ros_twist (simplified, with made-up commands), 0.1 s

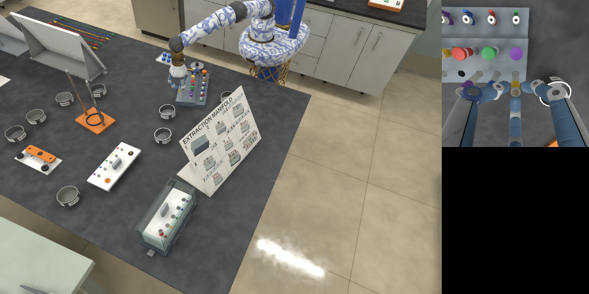R 667 -118 907, 1 -1 -100, 100 6 1, 21, tips 0 -19 146, 16 10 146, -16 9 146. Base. Camera 1539 749 1924, -52 -35 -78, -59 80 4

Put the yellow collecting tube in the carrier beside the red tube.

twist: {linear: {x: 0.000, y: 0.000, z: 0.000}, angular: {x: 0.00, y: 0.00, z: 0.00}}
gripper: {position: 0.013}
thumb: {thumb_x: 0.000, thumb_y: 0.000, thumb_z: 0.000}
index: {index_x: 0.000, index_y: 0.000, index_z: 0.000}
middle: {middle_x: 0.000, middle_y: 0.000, middle_z: 0.000}
cmd_vel: {linear: {x: 0.000, y: 0.000}, angular: {z: 0.00}}
